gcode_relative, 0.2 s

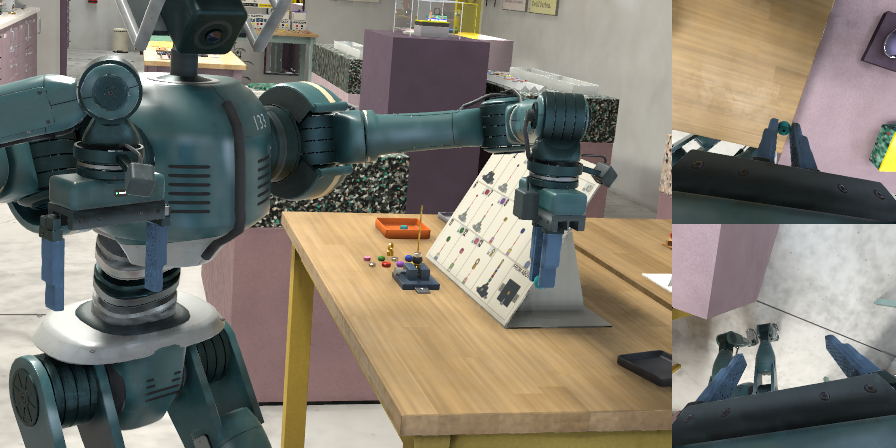R 297 -301 1055, 0 -1 -100, 0 -100 1, 110. L 479 249 1023, 0 0 -100, 84 -54 0, 17. Base. Camera 1173 -885 1383, -67 71 -23, 71 70 6

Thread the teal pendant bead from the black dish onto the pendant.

T2 G91 G1 X-10.0 Y-36.3 Z16.5 A0.0 B0.0 C0.0 S13.6
